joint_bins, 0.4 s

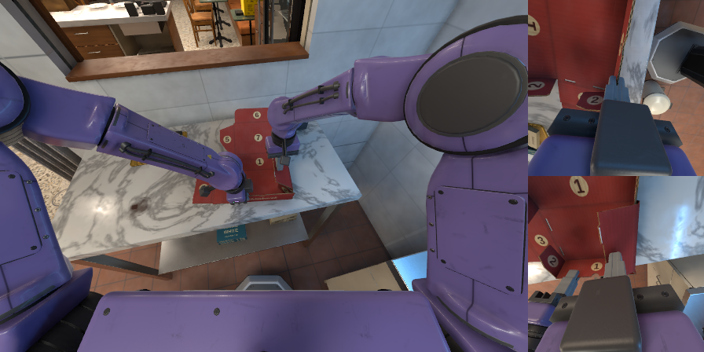R joints 143 -9 23 93 7 -57 35, 504 -53 129, 1 1 -100, 18 -98 -1, 0. L joints 137 15 36 124 -65 -35 6, 415 68 65, 18 -13 -97, -98 -7 -17, 2. Torso joints 807. Base. Head 0 55. Camera 122 1 612, 57 0 -82, 0 -100 0

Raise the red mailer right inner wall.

135 154 138 144 108 126 79 1 128 128 128 128 128 128 128 0 128 128 128 128 128 128
